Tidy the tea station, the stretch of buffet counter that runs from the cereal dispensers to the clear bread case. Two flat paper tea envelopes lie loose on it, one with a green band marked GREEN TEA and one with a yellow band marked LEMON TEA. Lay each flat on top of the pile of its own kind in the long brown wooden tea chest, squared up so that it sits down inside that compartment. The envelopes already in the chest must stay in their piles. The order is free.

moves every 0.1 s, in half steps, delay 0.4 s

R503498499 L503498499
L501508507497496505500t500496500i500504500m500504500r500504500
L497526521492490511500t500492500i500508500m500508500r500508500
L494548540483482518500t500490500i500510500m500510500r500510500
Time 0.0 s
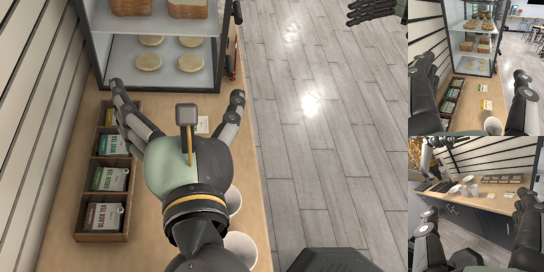C553 R608607414422517440444523580126t500425645i523574647m500574647r477574647e729620424 L496577321488512599599502511126t500576645i523426647m500426647r477426647e555615222

L490566556478476524500t500490500i500510500m500510500r500510500
L489576562474474527500t500491500i500510500m500510500r500510500
L488578564471474528500t500493500i500510500m500510500r500510500
L487578566469474528500t500494500i500511500m500511500r500511500
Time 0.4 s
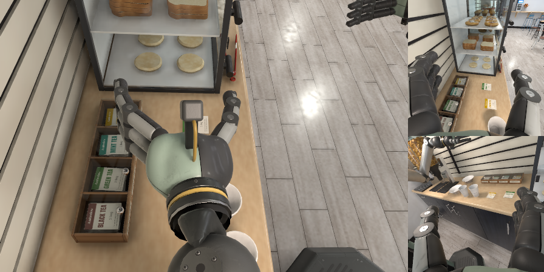C553 R608607414422517440444523580126t500425645i523574647m500574647r477574647e729620424 L495581325483516597598508516120t500570645i523432647m500432647r477432647e555616222

L488576564468474526500t500494500i500511500m500511500r500511500
L487576561468476526500t500493500i500511500m500511500r500511500
L485578560466476525500t500492499i500511500m500511500r500511500
L485578560465476522500t500491499i500510500m500510500r500510500
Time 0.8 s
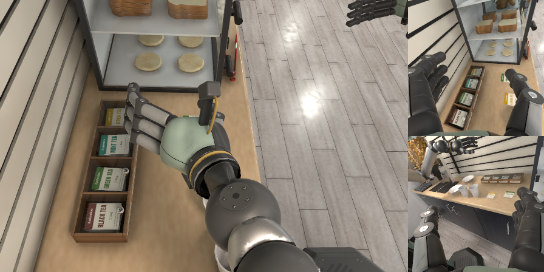C553 R608607414422517440444523580126t500425645i523574647m500574647r477574647e729620424 L492598338461529587590532529097t500560646i523445647m500445647r477445647e555617223

L486578563463476521500t500491500i500505500m500505500r500505500
L487578566462480520500t500490500i500504500m500504500r500504500
L486576568461484517500t500490500
L484574567461486513500t500499500
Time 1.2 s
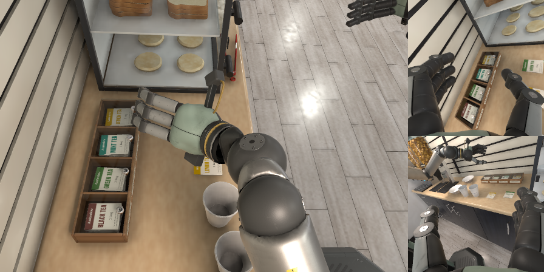C553 R608607414422517440444523580126t500425645i523574647m500574647r477574647e729620424 L488615352441539570576555533076t500552645i523458647m500458647r477458647e547614229

L481574567460488510500t500490499i500507499m500507499r500507499
L479572568461490508500t500498500i500501500m500501500r500501500
L479572568461492508500t500497500i500501500m500501500r500501500
L476568569461496504500t500499500i500497500m500497500r500497500
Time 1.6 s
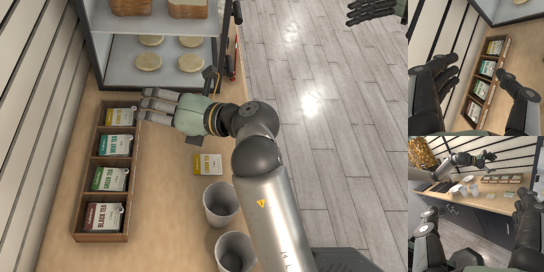C553 R608607414422517440444523580126t500425645i523574647m500574647r477574647e729620424 L484632366427547549563573525061t500542645i523463647m500463647r477463647e542623250

L471562571461502497500i500498500m500498500r500498500
L472550564466508491500
L478534549476510489500e510488585
L485520528486508492500
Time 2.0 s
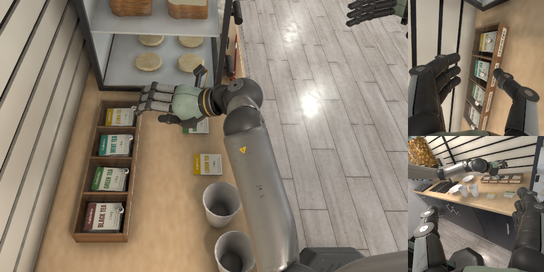C553 R608607414422517440444523580126t500425645i523574647m500574647r477574647e729620424 L479648381421554529557582506055t500539645i523466647m500466647r477466647e537621272

hold
hold
L502498496501502498500
hold
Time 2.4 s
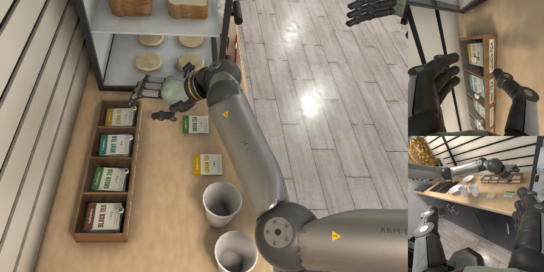C553 R608607414422517440444523580126t500425645i523574647m500574647r477574647e729620424 L474658393424562520561578487056t500538645i523464647m500464647r477464647e538620293

L500498500500500500500
L490508506
L476524519
L469528519
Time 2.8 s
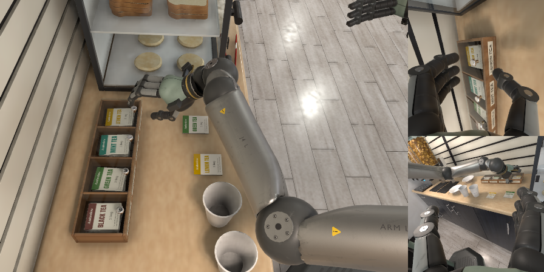C553 R608607414422517440444523580126t500425645i523574647m500574647r477574647e729620424 L473659395426564520562577483056t500538645i523464647m500464647r477464647e538619296

L470516509
L478504499
L487496495
L493488496
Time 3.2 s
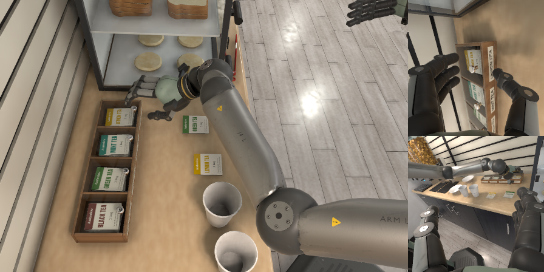C553 R608607414422517440444523580126t500425645i523574647m500574647r477574647e729620424 L471662397426564519562577483056t500538645i523464647m500464647r477464647e538618299

L497480496
L497476496
L496476498
L490472497502502501500t500498500
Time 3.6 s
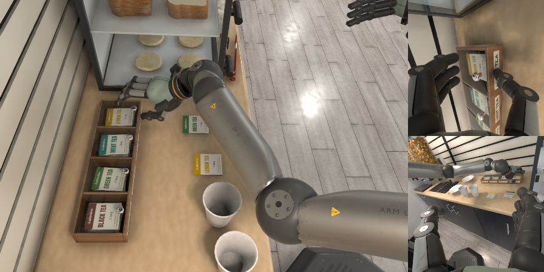C553 R608607414422517440444523580126t500425645i523574647m500574647r477574647e729620424 L466664398426564519562577483056t500538645i523464647m500464647r477464647e538616302

L481466497502504501500
L475460496501506503500t500496500
L471450498503508504500
L470446497502510505500
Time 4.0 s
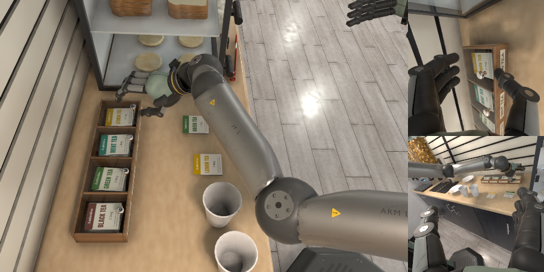C553 R608607414422517440444523580126t500425645i523574647m500574647r477574647e729620424 L465659399426564520562577483058t500540645i523464647m500464647r477464647e538615302

L465448497502510505500
L461452497502510505500t500500499e486468501
L456456497503510504500e486466501
L461466497503510504500t500501500
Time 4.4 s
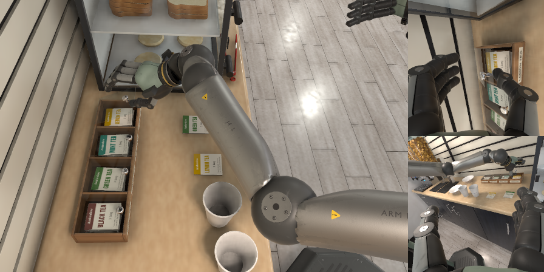C553 R608607414422517440444523580126t500425645i523574647m500574647r477574647e729620424 L459650399426562524559578481055t500537645i523464647m500464647r477464647e536613301

L463472496503510504500
L470478497
L479488497501504503500
L489492499
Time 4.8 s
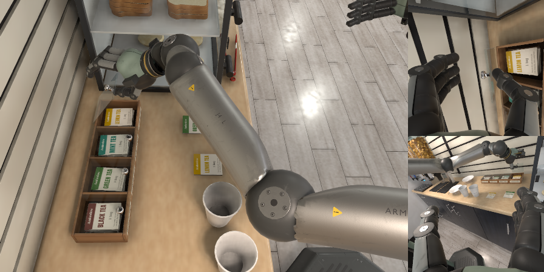C553 R608607414422517440444523580126t500425645i523574647m500574647r477574647e729620424 L450641399426559531555580478055t500537645i523464647m500464647r477464647e533607300

L496496495
hold
hold
hold
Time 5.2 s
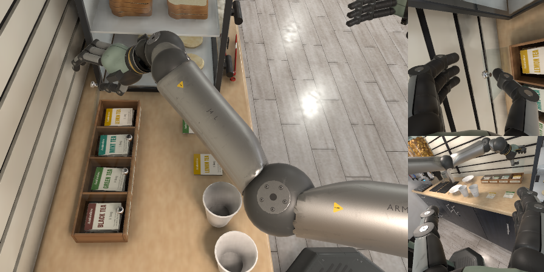C553 R608607414422517440444523580126t500425645i523574647m500574647r477574647e729620424 L444637399426558534552582476056t500538645i523464647m500464647r477464647e532603300

hold
hold
L505498496
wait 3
L529494497
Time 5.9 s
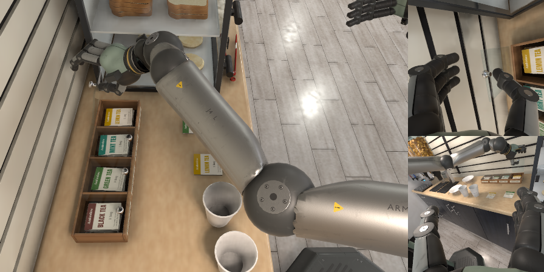C553 R608607414422517440444523580126t500425645i523574647m500574647r477574647e729620424 L444637399426557534552582476056t500538645i523464647m500464647r477464647e531603300

L557492497501498498500t500498500i500502500m500502500r500502500
L573500487509490491500t500495500i500505500m500505500r500505500
L580512475518482485500t500491500i500509500m500509500r500509500
L584522466519478481500t500489500i500511500m500511500r500511500e520556472
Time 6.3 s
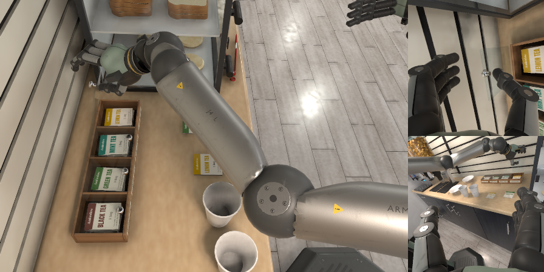C553 R608607414422517440444523580126t500425645i523574647m500574647r477574647e729620424 L444637398426557534552582476056t500538645i523464647m500464647r477464647e531603300

L586526460519478481500t500488500i500511500m500511500r500511500
L586528456519478481500t500494500i500503500m500503500r500503500
L588534452520478479500t500492498i500504499m500504499r500504499
L586534451520478479500t500499500i500502500m500502500r500502500
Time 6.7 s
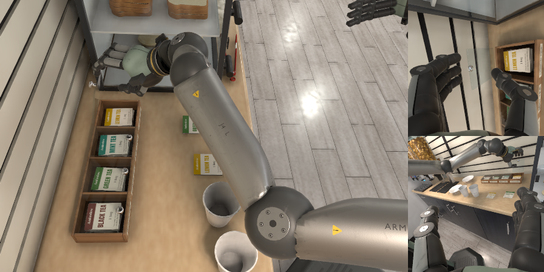C553 R608607414422517440444523580126t500425645i523574647m500574647r477574647e729620424 L458637396427560534558580485048t500534645i523469647m500469647r477469647e533611294

L582536449518476480500t500496500i500505500m500505500r500505500
L582538449518476480500t500494498i500503499m500503499r500503499
L581540451519478481500t500484495i500508498m500508498r500508498
L582542449519476481500t500499500i500501500m500501500r500501500
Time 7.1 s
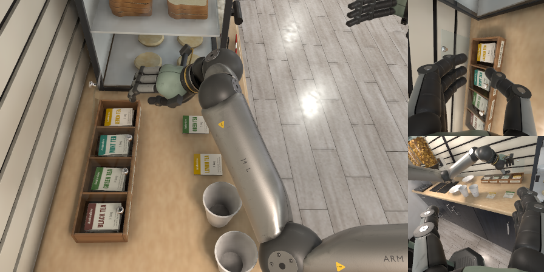C553 R608607414422517440444523580126t500425645i523574647m500574647r477574647e729620424 L477644387431565532570571507029t500524645i523477646m500477646r477477646e541627287

L580544450519476481500t500498500i500502500m500502500r500502500
L573546453520478479500t500506502i500498501m500498501r500498501
L564548458519478481500t500504502
L547544469515482485500
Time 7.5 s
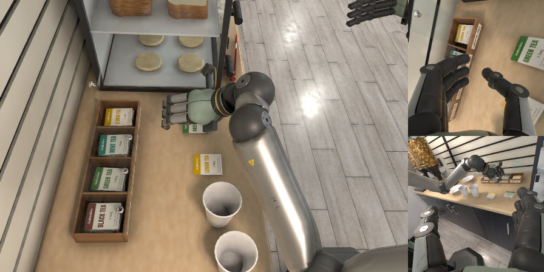C553 R608607414422517440444523580126t500425645i523574647m500574647r477574647e729620424 L494652376436570531577558528017t500517643i523482646m500482646r477482646e556643281

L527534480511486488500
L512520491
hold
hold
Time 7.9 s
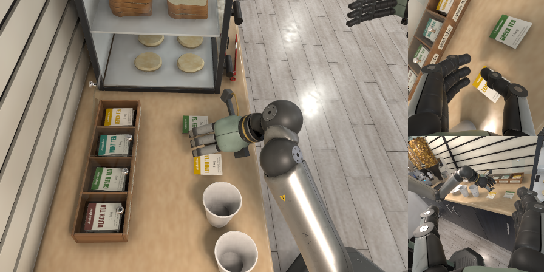C553 R608607414422517440444523580126t500425645i523574647m500574647r477574647e729620424 L510662367442575531578540549017t500518644i523483646m500483646r477483646e571652271

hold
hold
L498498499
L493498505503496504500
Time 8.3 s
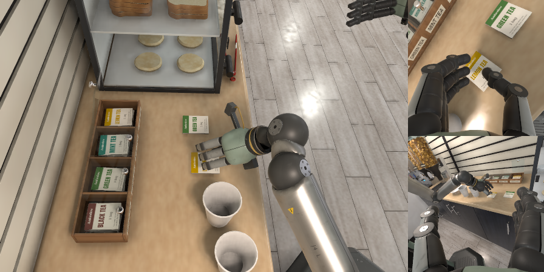C553 R608607414422517440444523580126t500425645i523574647m500574647r477574647e729620424 L514667364444577532576533555019t500519645i523482646m500482646r477482646e573653267

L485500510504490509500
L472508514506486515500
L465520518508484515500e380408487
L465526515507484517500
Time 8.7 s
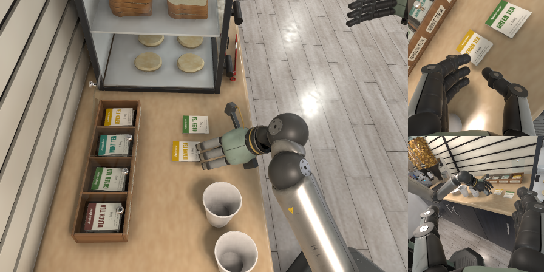C553 R608607414422517440444523580126t500425645i523574647m500574647r477574647e729620424 L514667364444577531576533555019t500519645i523482646m500482646r477482646e573653267

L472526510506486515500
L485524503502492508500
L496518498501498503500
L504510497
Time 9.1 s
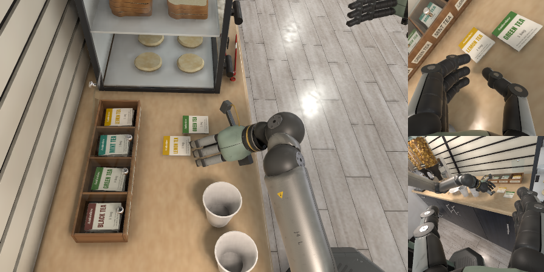C553 R608607414422517440444523580126t500425645i523574647m500574647r477574647e729620424 L509669368434570528567538564019t500519645i523482646m500482646r477482646e552638262

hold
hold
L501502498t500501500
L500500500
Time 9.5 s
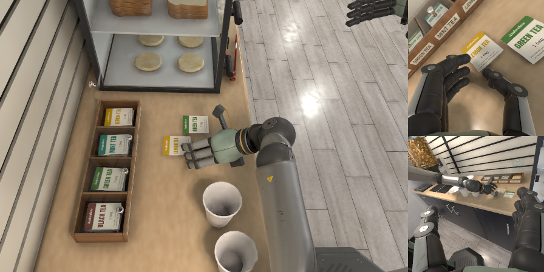C553 R608607414422517440444523580126t500425645i523574647m500574647r477574647e729620424 L504674370428564525560541569019t500519645i523482646m500482646r477482646e541627265

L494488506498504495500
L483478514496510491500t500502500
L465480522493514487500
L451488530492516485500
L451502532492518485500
